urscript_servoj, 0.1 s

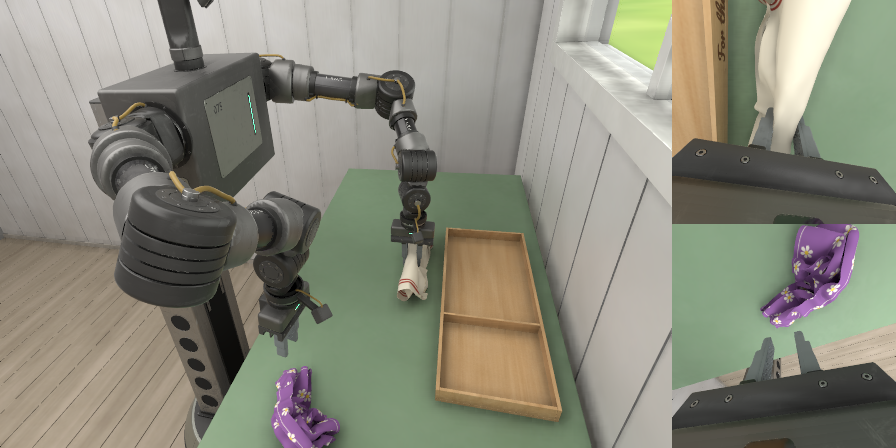R joints 98 48 -125 137 -65 -11 2, 324 -307 141, -10 2 -99, -14 -99 0, 30. L joints 84 12 -119 84 -59 -3 73, 518 122 40, 0 -1 -100, -100 0 0, 25. Torso joints 816. Base. Camera 599 -807 746, -26 81 -53, 96 26 -7
servoj([1.7145, 0.8379, -2.1790, 2.3934, -1.1369, -0.1845, 0.0280]) # right
rq_move(186) # right
servoj([1.4596, 0.2034, -2.0703, 1.4717, -1.0365, -0.0557, 1.2797]) # left
rq_move(198) # left
set_torso([0.816])
set_base([0.000, 0.000, 0.0000])

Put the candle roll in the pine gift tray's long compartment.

servoj([1.7148, 0.8390, -2.1793, 2.3935, -1.1371, -0.1845, 0.0269]) # right
servoj([1.4680, 0.1868, -2.0786, 1.3550, -1.0282, 0.0096, 1.1977]) # left
rq_move(212) # left
set_base([0.000, 0.000, 0.0001])
